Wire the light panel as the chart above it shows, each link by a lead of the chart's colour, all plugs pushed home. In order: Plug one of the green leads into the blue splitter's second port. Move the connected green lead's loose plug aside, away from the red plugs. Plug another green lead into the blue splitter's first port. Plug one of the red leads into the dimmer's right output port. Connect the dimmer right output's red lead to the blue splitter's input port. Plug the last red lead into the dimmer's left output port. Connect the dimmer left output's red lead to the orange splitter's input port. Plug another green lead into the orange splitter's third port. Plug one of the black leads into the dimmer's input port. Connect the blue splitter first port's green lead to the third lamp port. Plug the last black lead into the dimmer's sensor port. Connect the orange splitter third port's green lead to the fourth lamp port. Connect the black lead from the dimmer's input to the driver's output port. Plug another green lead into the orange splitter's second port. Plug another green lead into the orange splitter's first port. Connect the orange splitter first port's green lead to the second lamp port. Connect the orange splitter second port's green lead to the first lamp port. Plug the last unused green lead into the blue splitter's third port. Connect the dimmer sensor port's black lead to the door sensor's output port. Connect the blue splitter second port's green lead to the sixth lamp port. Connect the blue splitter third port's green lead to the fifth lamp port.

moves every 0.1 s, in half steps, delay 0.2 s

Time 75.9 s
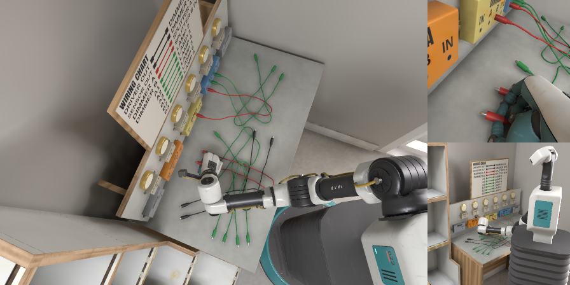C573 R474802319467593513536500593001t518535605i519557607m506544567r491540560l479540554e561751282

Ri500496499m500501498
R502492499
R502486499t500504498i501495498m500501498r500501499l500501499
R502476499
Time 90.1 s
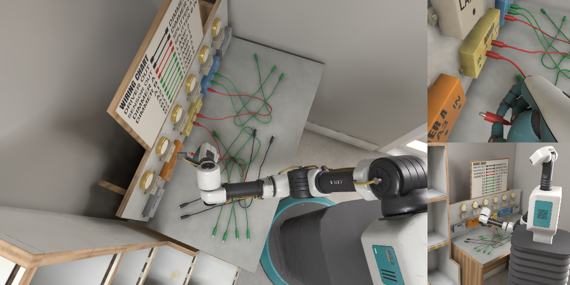C573 R469785323452587506541517590001t517534606i518556608m507545563r490543556l478542551e561751289

hold
R490496502500502500500
R481496506
R472494510500504500500
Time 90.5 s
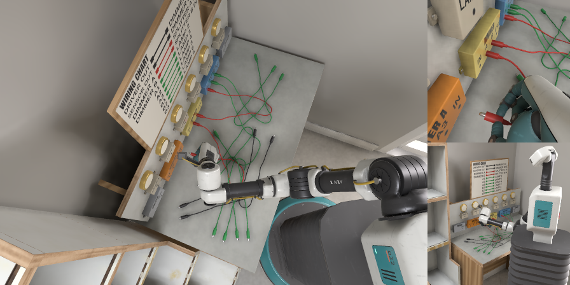C573 R469785323452587506541517590001t517534606i518556608m507545563r490543556l478542551e561751289

R474496510
R477496508
R485496505
R488496503
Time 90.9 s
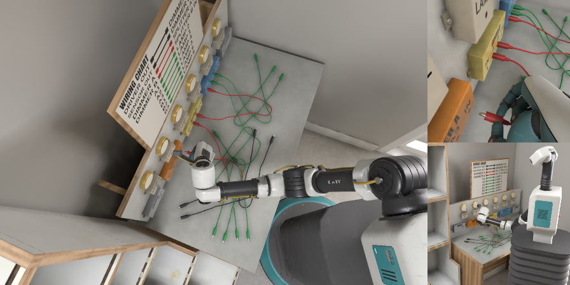C573 R464785325452588506543517589001t517534606i518556608m507545563r490543556l478542551e555748289

R490494502
R493490503
R495484502
Rt501506497
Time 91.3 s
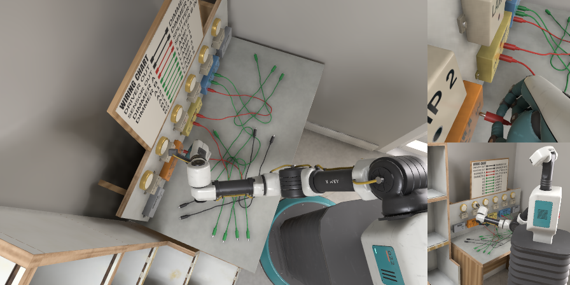C573 R462785326452588506543517589001t517534606i518556608m507545563r490543556l478542551e553746289

R497490499t501507496i501493496
Rt502508496i502492496
Rt502509495i502491495
Rt502510495i502490494
